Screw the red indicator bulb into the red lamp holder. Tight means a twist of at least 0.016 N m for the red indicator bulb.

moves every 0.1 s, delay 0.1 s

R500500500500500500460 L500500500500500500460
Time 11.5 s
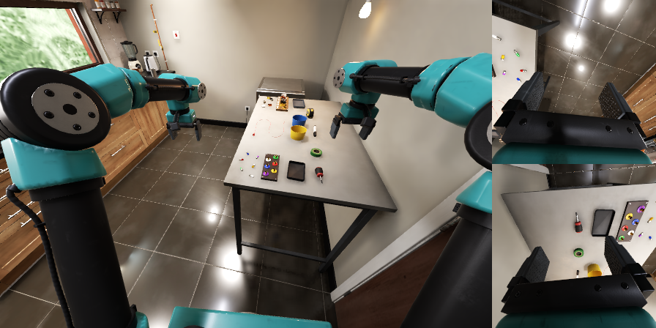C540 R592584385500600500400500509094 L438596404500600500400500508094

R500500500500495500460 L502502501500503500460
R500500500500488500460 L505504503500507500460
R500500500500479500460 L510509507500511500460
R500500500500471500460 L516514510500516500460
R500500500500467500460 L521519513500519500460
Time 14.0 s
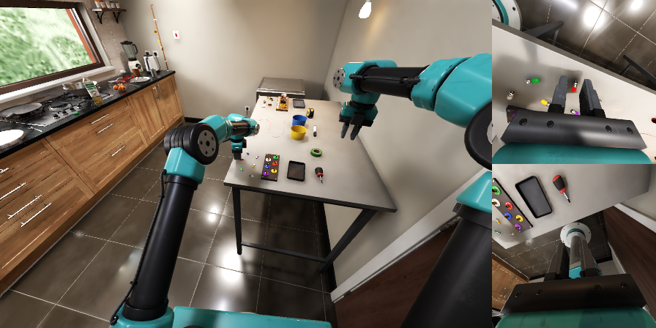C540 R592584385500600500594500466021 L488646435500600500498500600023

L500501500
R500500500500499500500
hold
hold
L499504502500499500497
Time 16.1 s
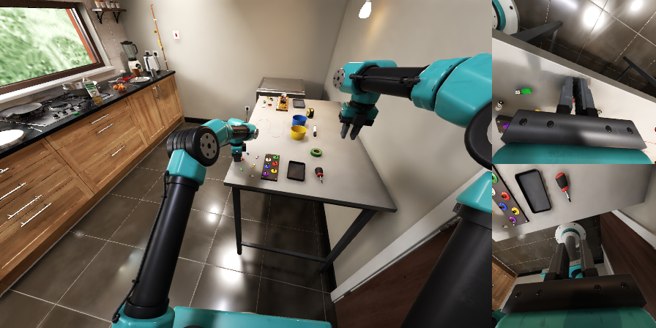C540 R592584385500600500596500471021 L487652436500600500496500600009

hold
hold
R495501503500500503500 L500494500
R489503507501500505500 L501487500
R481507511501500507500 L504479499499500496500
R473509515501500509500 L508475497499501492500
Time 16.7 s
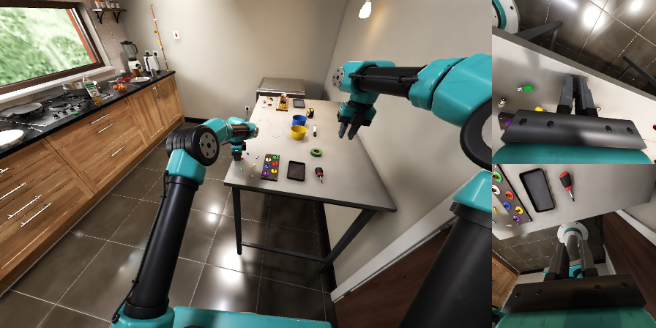C540 R588585387495600501596505471021 L487649436501600500496500600008

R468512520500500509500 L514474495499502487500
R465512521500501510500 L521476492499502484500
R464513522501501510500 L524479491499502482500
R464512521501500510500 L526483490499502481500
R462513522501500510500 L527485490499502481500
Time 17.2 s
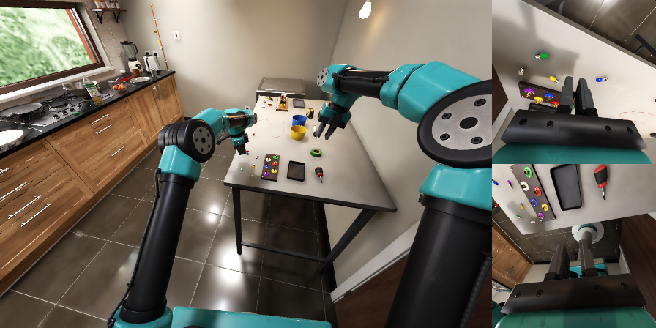C540 R570592398478597502593522470021 L498636432528596498500502600008

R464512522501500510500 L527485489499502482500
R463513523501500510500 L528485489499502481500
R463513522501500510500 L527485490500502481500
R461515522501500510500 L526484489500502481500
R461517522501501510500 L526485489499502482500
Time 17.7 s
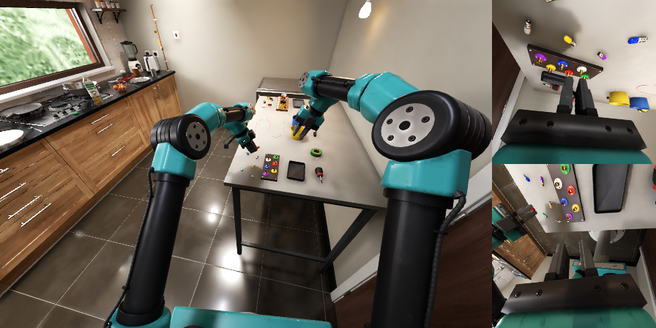C540 R550599411460592503587539471021 L512628426558581496505502600008

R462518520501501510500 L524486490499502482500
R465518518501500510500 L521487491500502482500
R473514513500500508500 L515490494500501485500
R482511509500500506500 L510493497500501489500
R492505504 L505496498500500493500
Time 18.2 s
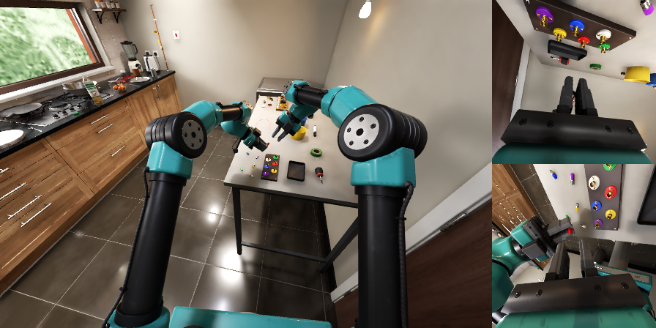C540 R533607419447585504580552471021 L523621422578562493508501600008

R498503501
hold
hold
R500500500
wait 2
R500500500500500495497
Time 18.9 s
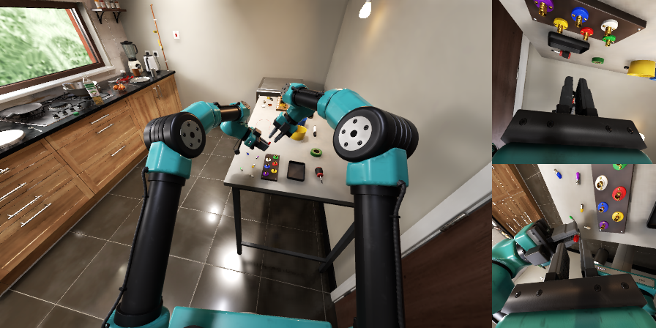C540 R531609421445583504579554471021 L524620421582557493508500600008

R500501501499500490500
R498505502499500488500
R497510502499500489500
R495513501
R494514501500500498500
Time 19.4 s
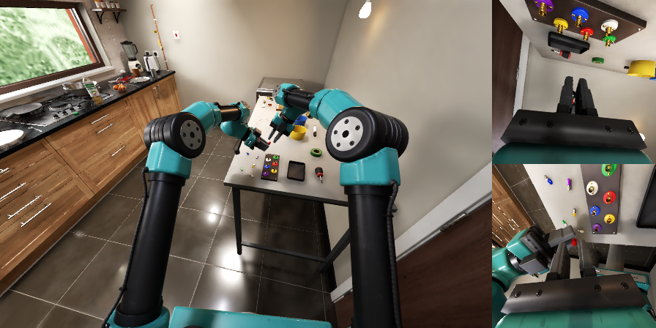C540 R530612421459591503587540471018 L524620421582557493508500600008

R495512500
R496508500
R499504500
hold
hold
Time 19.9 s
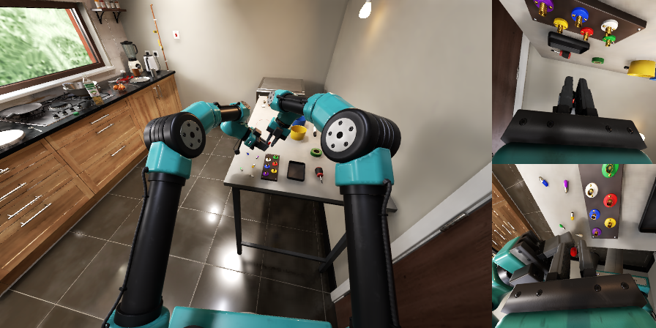C540 R528616421460591503587539471018 L524620421582557493508500600008

R500500500500500500497
hold
R500500500500500500497
hold
R500500500500500500497
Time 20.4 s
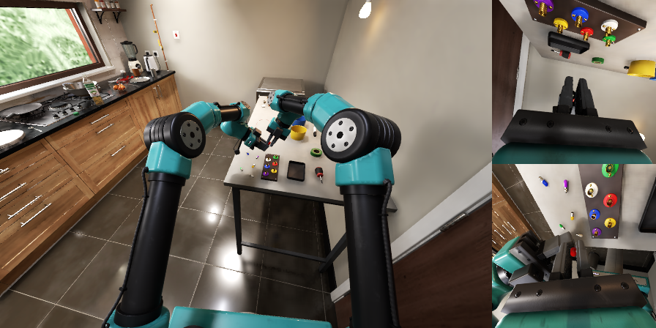C540 R528616421460591503587539471012 L524620421582557493508500600008

hold
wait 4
L499500500500500500509
hold
hold
hold
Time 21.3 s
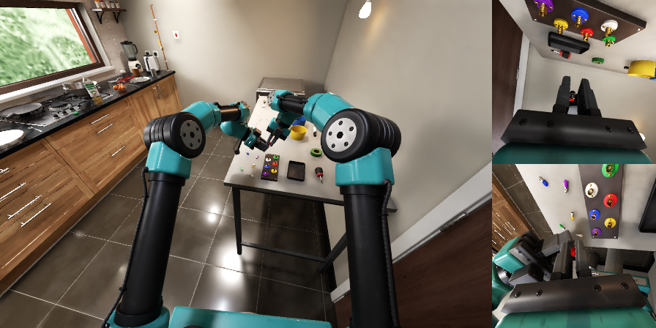C540 R528616421460591503587539470010 L524620421582557493508500600017

L498498501
L492494501
R500501500501499499500 L483490499500500502500
R502503501501497496500 L475487496501500506500
R504506501502493493500 L466485491501501510500
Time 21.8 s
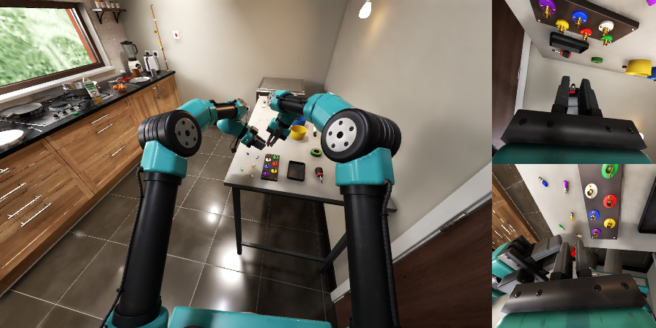C540 R528617421462592503589537473010 L517616420579560494508500600017

R507510502503490491500 L458484485501501513500
R509513502503488490500 L455485480501500516500
R510516503503487489500 L453484478501500517500
R510518503503487488500 L459486482501500516500
R510522503502487488500 L470491488501500513500
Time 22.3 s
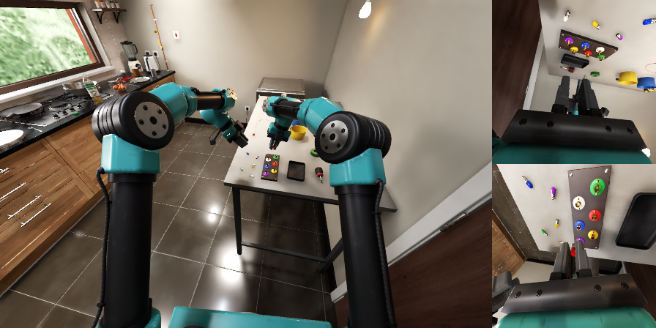C540 R533624423480598501598520495010 L494608411560580495508500600017

R510524502501487489500 L484495492500500508500
R509524502501488489500 L494498497500500503500
R508521502501489490500
R505516502500491492500
R503510501500494495500
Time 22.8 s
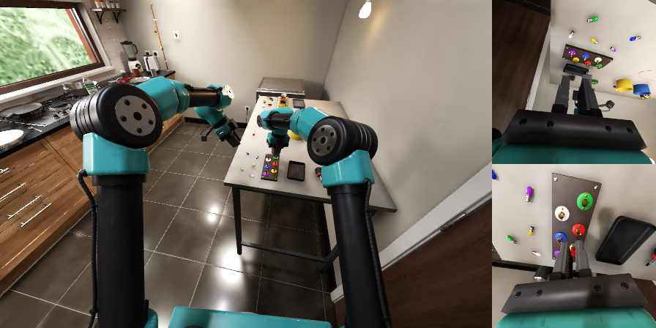C540 R537635424497600500599503515010 L490607409555584496508500600017

R501505500
hold
hold
R500500500
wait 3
R502505501
R503510501
